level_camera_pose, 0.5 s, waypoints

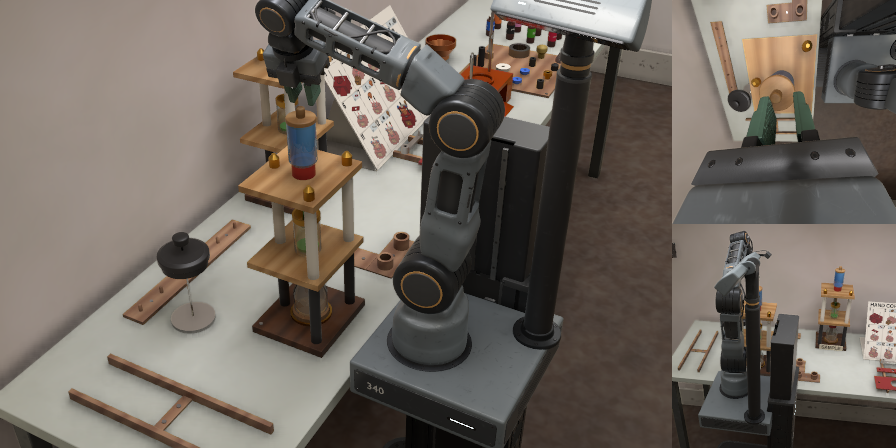R -73 648 1349, 12 94 31, 93 1 -38, 25. Base. Camera 2006, -1 57 82, 100 3 0
R482662587512594531593501462025 B500500500

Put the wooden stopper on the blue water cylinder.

R497656581512594531593500462089
